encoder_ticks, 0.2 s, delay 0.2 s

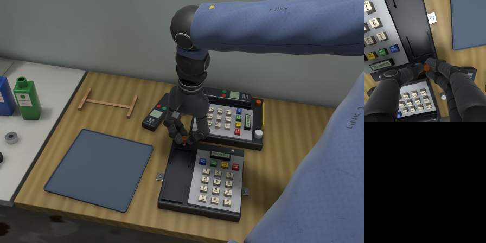R joints 115 28 -120 112 -66 14 96, 708 -107 64, 0 -1 -100, 26 97 -1, 4, tips 0 -15 177, 15 12 178, -15 12 178. Torso joints 577. Base. Camera 40 -224 806, 69 13 -71, 25 -97 6
3358,2366,685,3319,1293,2207,3138,4,0,-15,177,15,12,178,-15,12,178,577,0,0,2048

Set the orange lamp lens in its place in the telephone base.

3355,2368,685,3324,1294,2202,3141,0,0,-10,175,15,9,178,-15,10,178,577,0,0,2048
